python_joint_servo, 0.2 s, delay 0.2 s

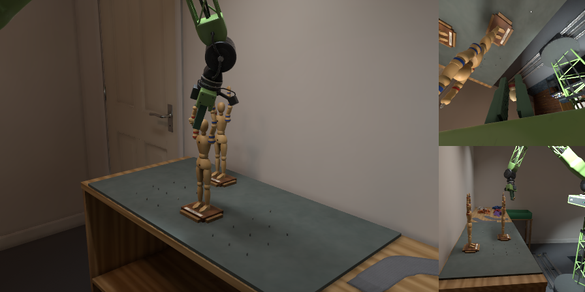R joints 12 44 113 31 37 1, 751 -71 1184, -10 34 -93, -66 -72 -19, 14. Torso joints 973. Base. Camera -25 -1043 1487, 64 71 -28, 75 -67 1
arm.servo_j([0.212, 0.768, 1.981, 0.549, 0.647, 0.018])
arm.gripper.move(0.014)
torso.move(0.973)
base.move(0.000, 0.000, 0.000)

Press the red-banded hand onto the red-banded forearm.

arm.servo_j([0.091, 0.792, 1.691, 0.221, 1.173, -0.049])
arm.gripper.move(0.000)
base.move(0.000, 0.000, -0.001)
